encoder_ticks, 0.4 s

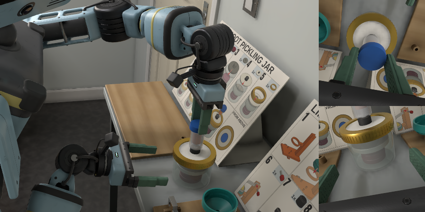R joints 34 9 -52 131 -52 -73 -133, 459 -59 56, 98 -1 -17, -2 -100 -1, 110. L joints 133 -4 -90 58 -79 97 -116, 555 -59 171, 0 0 -100, -1 100 0, 40. Torso joints 373. Base. Camera 228 -792 690, 25 82 -52, 97 -25 8
2432,2149,1452,3544,1456,1220,536,110,3557,2003,1030,2714,1154,3148,727,40,373,0,0,2048

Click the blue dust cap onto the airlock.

2432,2149,1452,3544,1455,1220,536,110,3542,2007,1022,2727,1145,3132,733,31,373,0,0,2048
